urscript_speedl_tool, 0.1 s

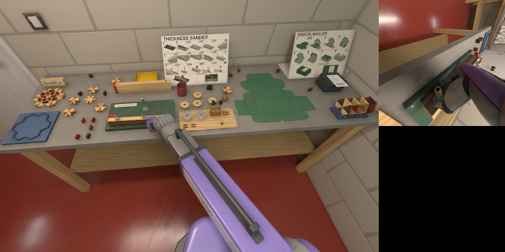R -154 734 577, 19 59 78, -91 40 -8, 13, tips 15 26 122, 14 72 123, 7 36 87, -9 31 78, -18 32 70. Base. Camera 780, 0 80 60, 100 0 0

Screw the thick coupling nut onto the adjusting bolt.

speedl(in_tool([-0.004, 0.001, 0.007, -0.90, 0.02, 1.12]), a=5)
rq_move(222)
set_thumb([0.000, 0.000, 0.000])
set_index([0.000, 0.000, 0.000])
set_middle([0.000, 0.000, 0.000])
set_ring([0.000, 0.000, 0.000])
set_little([0.000, 0.000, 0.000])
set_base([0.000, 0.000, 0.00])
